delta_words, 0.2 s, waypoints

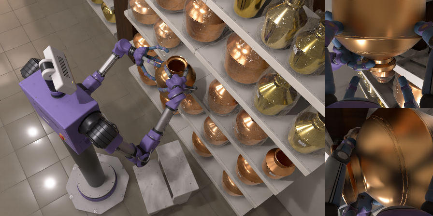R 164 1441 1096, 6 47 88, -73 63 -28, 195, tips 0 -80 190, 139 0 161, -2 139 161, -90 12 184. L 61 1423 1174, 91 13 -39, 19 70 69, 176, tips 0 104 178, 104 1 178, 0 -91 181, -91 0 181. Camera 2514, 4 86 51, 100 -5 0

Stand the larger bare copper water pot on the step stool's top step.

R left 31 down 23 near 27 cw 2 close 11t500526501i501500499m499496502r512487502 L left 20 down 25 near 26 tipnear 1 cw 4 tipright 1 close 15t500493502i491500503m500498500r498500500
